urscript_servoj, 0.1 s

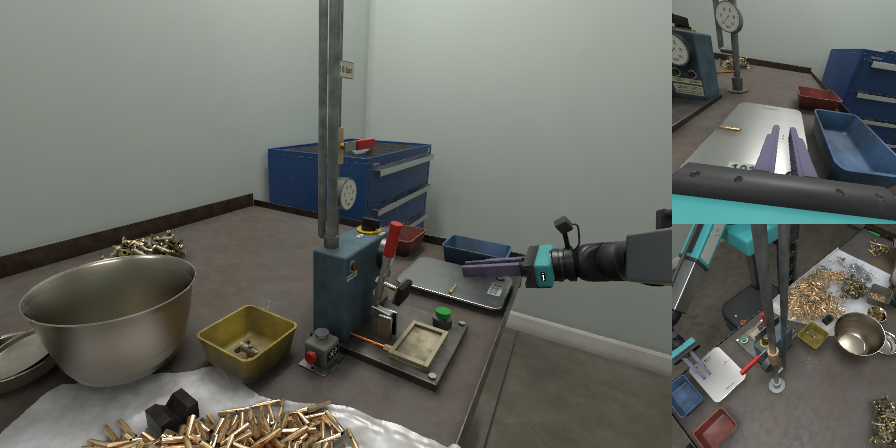R joints -20 66 205 80 -65 71, 670 479 33, -1 95 -31, 100 1 0, 18. Torso joints 655. Camera -134 332 380, 80 51 -31, 54 -84 2
servoj([-0.3457, 1.1464, 0.205, 1.4018, -1.1407, 1.2368])
rq_move(219)
set_torso([0.655])

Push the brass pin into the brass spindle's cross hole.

servoj([-0.3462, 1.1468, 0.206, 1.4016, -1.1403, 1.2374])
rq_move(255)
